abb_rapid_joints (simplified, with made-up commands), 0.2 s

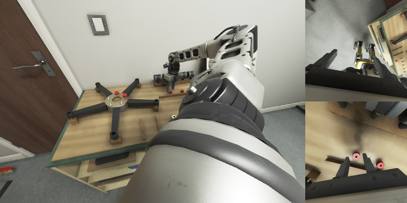R joints 34 103 -63 81 -73 65 -5, 263 -636 46, 0 1 -100, -31 -95 -1, 39. L joints 169 40 -124 90 -34 115 -136, 295 234 485, 0 0 -100, 0 -100 0, 110. Torso joints 371. Base. Head -60 42. Camera 82 -73 450, 37 -64 -67, -87 -50 0
T_ROB_R: MoveAbsJ [33.7,103.3,-62.5,80.9,-72.7,65.1,-5.1], v10, fine, tool0;
T_ROB_R: g_MoveTo 39.3;
T_ROB_L: MoveAbsJ [169.1,40.4,-123.8,89.6,-34.4,115.5,-135.8], v10, fine, tool0;
T_ROB_L: g_MoveTo 110.0;
Set_torso [370.6];
Set_base [0.0,0.0,0.0];
Set_head [-60.0,41.9];

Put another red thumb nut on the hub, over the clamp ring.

T_ROB_R: MoveAbsJ [33.2,102.4,-63.2,80.3,-72.8,63.8,-5.2], v50, fine, tool0;
Set_head [-59.9,41.9];
